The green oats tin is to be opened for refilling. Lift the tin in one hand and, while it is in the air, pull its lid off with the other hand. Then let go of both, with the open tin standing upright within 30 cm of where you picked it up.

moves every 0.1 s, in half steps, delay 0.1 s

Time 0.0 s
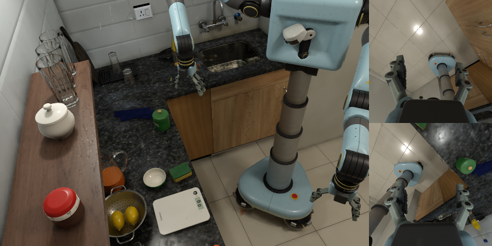C544 R482698503499600500412499547104e481597570 L595722364500600500412500547104e633677434

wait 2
R496504501500502502500
R489512502497504503500
R481522504496506507500
R472530506495508511500
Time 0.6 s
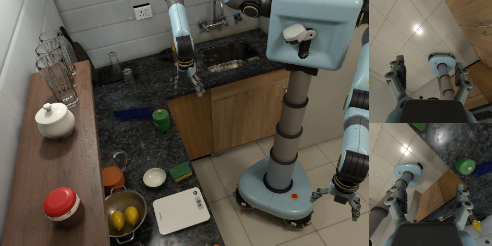C544 R481700503497600499413498549104e480598570 L595722364500600500412500547104e633677434

R466536506493510513500
R461542507490512514500
R456550510488516518500 L501498502
R453554515487518519500
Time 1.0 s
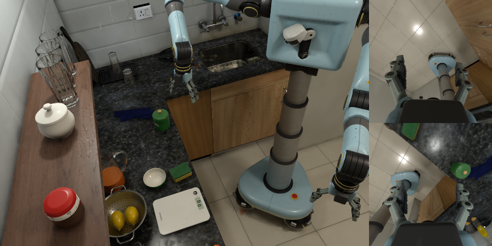C544 R473708505487599494418493556104e479607575 L595722364500600500412500547104e633677434

R452558519487520521500
R452560521484524523500
R453562524482526524500e518582545
R458562531481526526500e525584549
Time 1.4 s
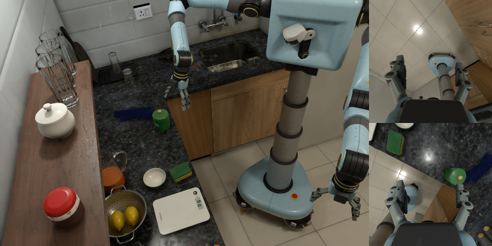C544 R462721509471595487429488570104e480625584 L595722364500600500412500547104e633677434

R462558538479528528500e535586552
R467554543479528528500e545588554
R476550548479528526500e551584553
R484546550479526526500e556578551
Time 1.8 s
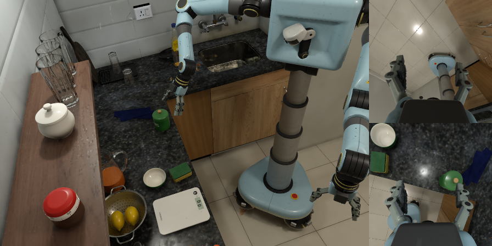C544 R454734517450585482447487584104e487643595 L595722364500600500412500547104e633677434

R489540553481524526500e562572548
R497534553482524524500e565566545
R504528552482522522500
R509524549485518521500
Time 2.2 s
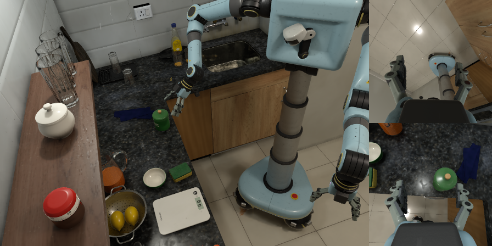C544 R453743530431570481467493594104e503660607 L595722365500600500412500547104e633677434

R513518546487514519500
R515514541488512518500
R514510534490510516500
R514508526493508513500
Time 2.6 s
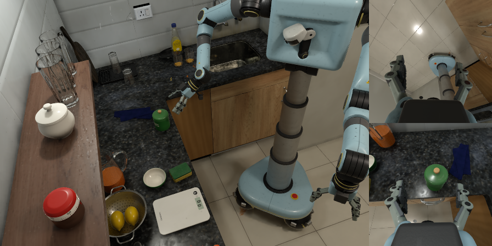C544 R455746538422560482476498597104e512666612 L595722364500600500412500547104e633677434

R512504519496506509500
R509502514497504505500
hold
hold
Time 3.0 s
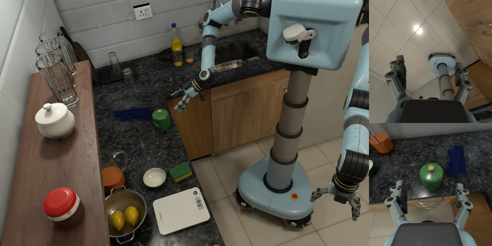C544 R458747541418555483479500598104e519670615 L595722364500600500412500547104e633677434

hold
R496514499
R492532500
R485556501
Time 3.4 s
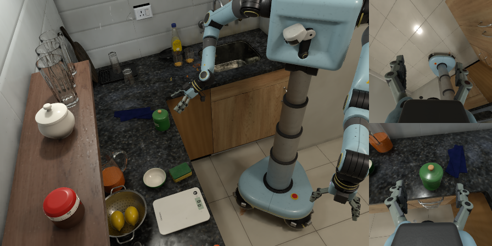C544 R457749541418555483479500598104e521671614 L595722364500600500412500547104e633677434

R482574500
R476584496
R472582495
R459568492
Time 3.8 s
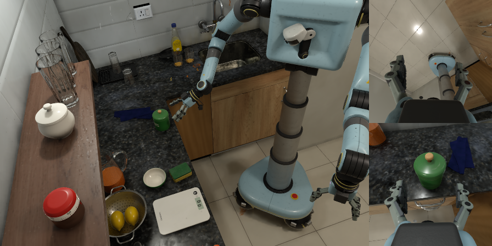C544 R452765541418554483480500598104e530685608 L595722365500600500412500547104e633677434

R447552489
R443536488
R449526490
R461514493
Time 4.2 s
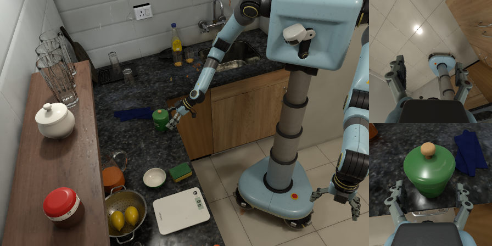C544 R441776539418554483479500598104e530694596 L595722364500600500412500547104e633677434

R474508496500502500460
R488504499500502500460
R496502501500500500460
R498498500500500500460
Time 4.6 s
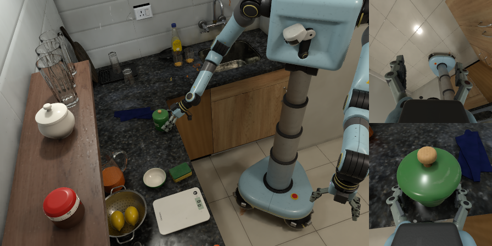C544 R436778538418555483480500598086e527696591 L595722364500600500412500547104e633677434

R498498500500500500460
R500498500498500500490
R502498500500500500490
R502498500500500500490
